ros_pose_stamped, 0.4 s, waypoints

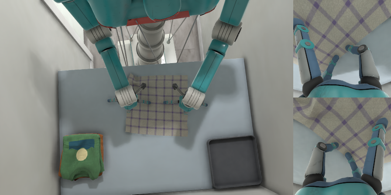R 346 -158 820, -1 0 -100, 98 -21 -1, 27, tips 0 -21 123, 91 0 113, 0 20 123, -96 0 109. L 396 98 822, 0 1 -100, -98 22 0, 27, tips 0 20 123, 95 0 110, 0 -21 123, -96 0 109. Base. Camera 482 -100 1932, -13 2 -99, 16 99 0
right_pose: {position: {x: 0.3456, y: -0.1575, z: 0.8204}, orientation: {x: -0.777, y: -0.629, z: 0.004, w: 0.003}}
right_gripper: {position: 0.0274}
right_thumb: {thumb_x: 0.0000, thumb_y: -0.0206, thumb_z: 0.1231}
right_index: {index_x: 0.0910, index_y: 0.0000, index_z: 0.1131}
right_middle: {middle_x: 0.0000, middle_y: 0.0203, middle_z: 0.1231}
right_ring: {ring_x: -0.0961, ring_y: 0.0000, ring_z: 0.1087}
left_pose: {position: {x: 0.3961, y: 0.0977, z: 0.8216}, orientation: {x: -0.626, y: 0.780, z: 0.004, w: 0.004}}
left_gripper: {position: 0.0275}
left_thumb: {thumb_x: 0.0000, thumb_y: 0.0201, thumb_z: 0.1229}
left_index: {index_x: 0.0951, index_y: 0.0000, index_z: 0.1096}
left_middle: {middle_x: 0.0000, middle_y: -0.0207, middle_z: 0.1230}
left_ring: {ring_x: -0.0958, ring_y: 0.0000, ring_z: 0.1089}
base: {forward: 0.0000, left: 0.0000, turn_left: 0.000}

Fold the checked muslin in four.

right_pose: {position: {x: 0.3453, y: -0.1574, z: 0.8195}, orientation: {x: -0.776, y: -0.630, z: 0.003, w: 0.002}}
right_thumb: {thumb_x: 0.0000, thumb_y: -0.0209, thumb_z: 0.1238}
right_index: {index_x: 0.0939, index_y: 0.0000, index_z: 0.1104}
right_middle: {middle_x: 0.0000, middle_y: 0.0202, middle_z: 0.1231}
right_ring: {ring_x: -0.0963, ring_y: 0.0000, ring_z: 0.1085}
left_pose: {position: {x: 0.3963, y: 0.0975, z: 0.8208}, orientation: {x: -0.626, y: 0.780, z: 0.005, w: 0.005}}
left_gripper: {position: 0.0270}
left_thumb: {thumb_x: 0.0000, thumb_y: 0.0200, thumb_z: 0.1228}
left_index: {index_x: 0.0966, index_y: 0.0000, index_z: 0.1087}
left_middle: {middle_x: 0.0000, middle_y: -0.0207, middle_z: 0.1236}
left_ring: {ring_x: -0.0955, ring_y: 0.0000, ring_z: 0.1092}
base: {forward: 0.0000, left: 0.0000, turn_left: 0.001}
